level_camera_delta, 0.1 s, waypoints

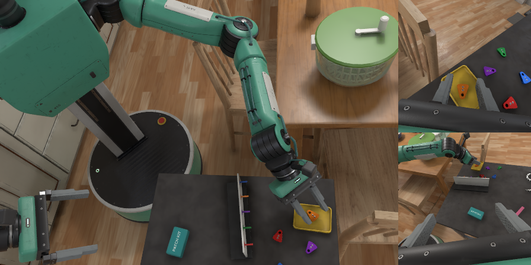R -377 599 185, 74 62 26, 32 0 -95, 110. L 89 843 240, 41 68 -61, -83 1 -56, 42. Camera 885, -20 84 50, 97 23 0

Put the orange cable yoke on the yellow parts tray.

R500500501500500500500 L491471513499499500524
